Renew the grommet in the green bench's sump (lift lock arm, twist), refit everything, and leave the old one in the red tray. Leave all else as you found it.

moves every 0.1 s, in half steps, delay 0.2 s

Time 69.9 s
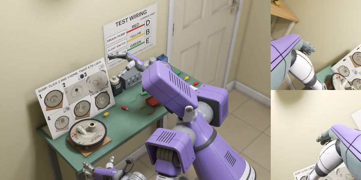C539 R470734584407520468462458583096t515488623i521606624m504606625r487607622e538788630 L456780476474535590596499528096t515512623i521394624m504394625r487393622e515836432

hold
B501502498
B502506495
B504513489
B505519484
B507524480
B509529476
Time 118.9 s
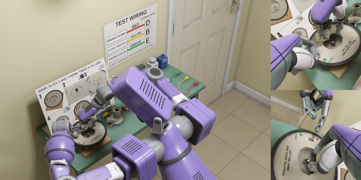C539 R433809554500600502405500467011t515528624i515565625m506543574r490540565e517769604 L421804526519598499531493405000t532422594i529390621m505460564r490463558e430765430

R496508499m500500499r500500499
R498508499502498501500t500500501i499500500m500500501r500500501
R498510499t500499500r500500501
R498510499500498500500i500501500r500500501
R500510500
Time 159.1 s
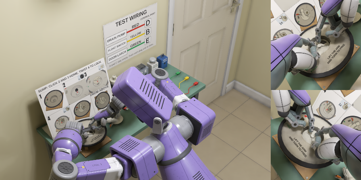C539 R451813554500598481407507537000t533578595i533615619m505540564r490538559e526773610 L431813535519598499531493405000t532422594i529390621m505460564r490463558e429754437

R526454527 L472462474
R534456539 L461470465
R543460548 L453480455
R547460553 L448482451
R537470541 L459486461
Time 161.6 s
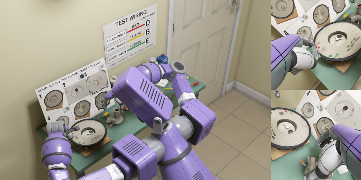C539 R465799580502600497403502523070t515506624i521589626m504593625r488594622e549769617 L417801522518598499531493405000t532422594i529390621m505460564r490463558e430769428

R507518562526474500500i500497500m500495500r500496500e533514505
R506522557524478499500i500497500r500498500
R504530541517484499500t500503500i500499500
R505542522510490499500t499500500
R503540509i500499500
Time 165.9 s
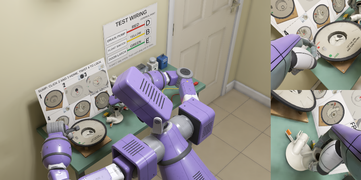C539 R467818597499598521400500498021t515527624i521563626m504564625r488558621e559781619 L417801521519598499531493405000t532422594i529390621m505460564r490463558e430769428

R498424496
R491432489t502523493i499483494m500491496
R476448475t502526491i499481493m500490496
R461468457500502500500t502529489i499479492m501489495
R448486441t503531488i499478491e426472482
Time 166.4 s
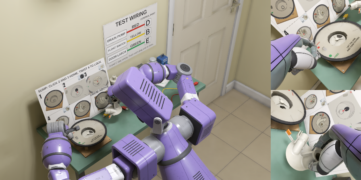C539 R466801595500598521400500498021t515527624i521563626m504564625r488558621e557773618 L417801521518598499531493405000t532422594i529390621m505460564r490463558e430769428

R440496431500502500500
R439500429500504500500t502524492i499482493m500490496
R439500429t501520494i498484494m500491496
R438498430
R440500431500502500500e423482456
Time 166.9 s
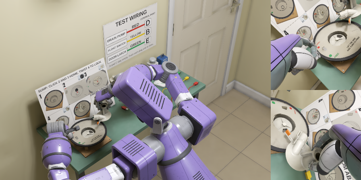C539 R451798578501598521400501501021t515528624i522563625m504564625r488558621e537767613 L417801521518598499531493405000t532422594i529390621m505460564r490463558e430769428

R442502433t502523493i499483494e430482454
R451506444501502503500t502526491i499481493m501490496
R465516458501502503500m501491496
R480518475t502522493i499483494m501492497
R491512492t502521494
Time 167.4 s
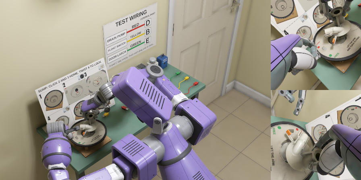C539 R435800560501598521400500503021t515527624i521563625m504564625r488557621e515763600 L416801521518598499531493405000t532422594i529390621m505460564r490463558e430769428

Rm500492497
R500500500
hold
R500502500494502498500
R495506504483504496500
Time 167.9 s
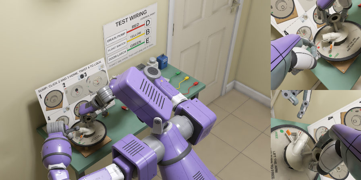C539 R434802559501598521400500503021t515527624i521563625m504564625r488557621e513764600 L417801521518598499531493405000t532422594i529390621m505460564r490463558e430769428

R494510506482504495500
R498512503488504497500 L500500500
R500510500
R500510500500500500500
hold
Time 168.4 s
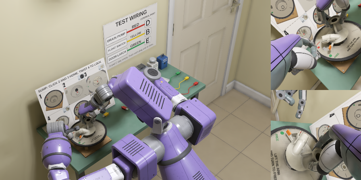C539 R434804559504599510400503506021t515527624i521563625m504564625r488557621e514768601 L417801521519598499531493405000t532422594i529390621m505460564r490463558e430769428

R499504502
R496502502502500501500
hold
R499500502502500504500
R500502500504500505500
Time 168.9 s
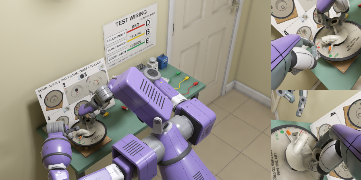C539 R433805560504599511400503506021t515527624i521563625m504564625r488557621e514768601 L417801521519598499531493405000t532422594i529390621m505460564r490463558e430769428

R504504498506500506500
R505504496507500507500
R505504496507500507500
R505506496507500507500
R505506496506500506500
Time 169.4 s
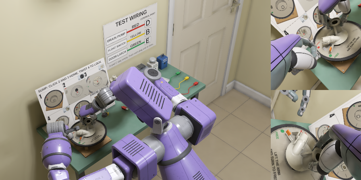C539 R434806559498599517400497506021t515527624i521563625m504563625r488557621e514768602 L417801521519598499531493405000t532422594i529390621m505460564r490463558e430769428

R503508495502500504500
R501506498
R501504498
R501504498500500500500i500484495
Rt502525492i499482493m501491496
Rt503528490i499481492m501490495
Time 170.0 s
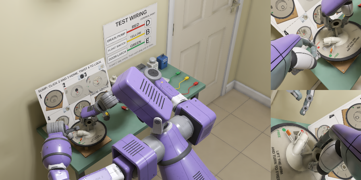C539 R434807559494598519400493506021t515527624i521563625m504564625r488557621e515769602 L417801521519598499531493405000t532422594i529390621m505460564r490463558e430769428

R501504498500506500500t503531488i499479491m501489495
R504504498500518500500e489490488
R505506496501530498500r500499500
R506506494501534498500
R507504493500536500500
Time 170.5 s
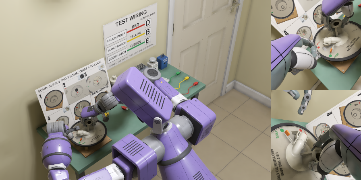C539 R435807559496598520402493518020t514528623i524562625m504564625r488557621e513767600 L417801521518598499531493405000t532422594i529390621m505460564r490463558e430769428

R504504493498538499500t505529489m500487495
R504504493499538497500e474486471
R506504492501536498500
R504504491501536498500e474484466
R504504491499538497500e475478462
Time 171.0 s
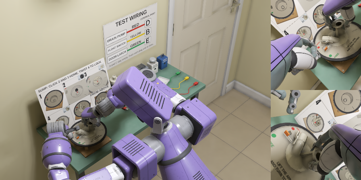C539 R436808558503598520414492550020t514528623i524562625m503564625r488557622e506764593 L417801521518598499531493405000t532422594i529390621m505460564r490463558e430769428

R504504491498538499500e479472462
R504502491498536499500e482468462
R504502491498532499500t508529490e484472463
R504502491499528497500
R504502491499522497500t510529489i496480492
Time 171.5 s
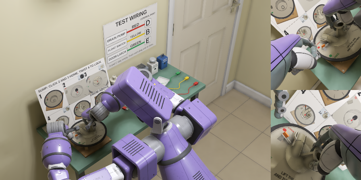C539 R437808557509598518433492573019t512529623i524561625m503565625r487558622e502758585 L416801522518598499531493405000t532422594i529390621m505460564r490463558e430769428

R504502491498516499500
R503502492498512499500
hold
R503502495498498499500
R502502497498488499500
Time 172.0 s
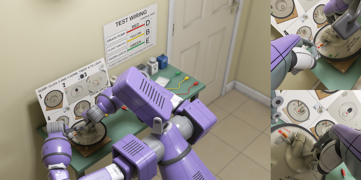C539 R437808556512598517445492583019t513529623i522562625m503565625r487558622e499757580 L416801521519598499531493405000t532422594i529390621m505460564r490463558e430769428

R502502497498486499500
hold
hold
R501500498t506523492i498482493m501489495
Rt502509498i499493498m501496499
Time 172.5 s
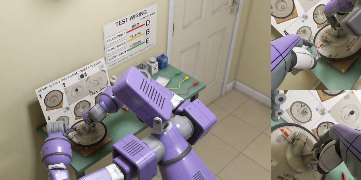C539 R437808556511598517439493579019t516529623i522562625m503565625r487557622e500757582 L417801521519598499531493405000t532422594i529390621m505460564r490463558e430769428

Rt500499500i500501500m500501500r500501500
R502496497i500501500m500501500r500502500
R501484498t500498500i500501500m500502500r500503500
R499468497t500499500m500499500r500501500
R501452498t499497500i500501500m500502500r500502499e509460487
R502438497502498501500t498493500i499508499m500506498r500513499e517444485
R511428495503494502500t497489499i499512498m501510497r501520499e523446491
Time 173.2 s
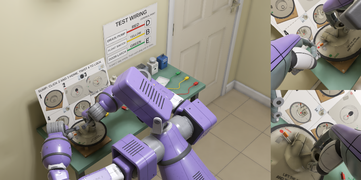C539 R438806556511598516439494579029t517525624i523567626m503570627r487561622e501756582 L416801522519598499531493405000t532422594i529390621m505460564r490463558e430769428

R521438494505488503500t499485500i498518499m501516499r501522500
R530454494507480504500t500484500i499517500m501516500r501516500
R538462489508472506500t500490500i499510500m500509500r500512500
R545468487508468506500m500504500e536490533
R542472487508470506500t500499500e529502536
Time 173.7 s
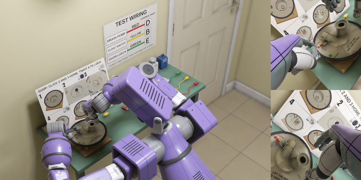C539 R442789554506597522430489571069t515505624i521589625m504589625r488587622e509743583 L416801521519598499531493405000t532422594i529390621m505460564r490463558e430769428

R525484495505482503500e516506523
hold
hold
R500500500500500500500
hold
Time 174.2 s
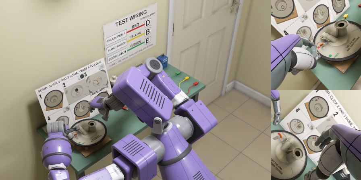C539 R449784552498596527419483556073t515503624i521591625m504591625r488592622e513744588 L417801521519598499531493405000t532422594i529390621m505460564r490463558e430769428

R500500500
hold
hold
hold
hold
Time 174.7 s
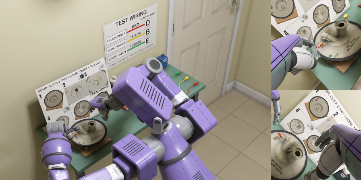C539 R449784552498596527419482556073t515503624i521591625m504591625r488592622e513744588 L417801521519598499531493405000t532422594i529390621m505460564r490463558e430769428

hold
hold
hold
hold
hold
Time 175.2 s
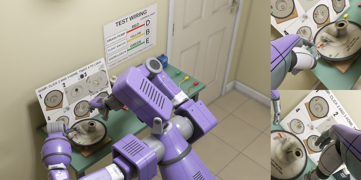C539 R449784552498596527419482556073t515503624i521591625m504591625r488592622e513744588 L417801521519598499531493405000t532422594i529390621m505460564r490463558e430769428

done
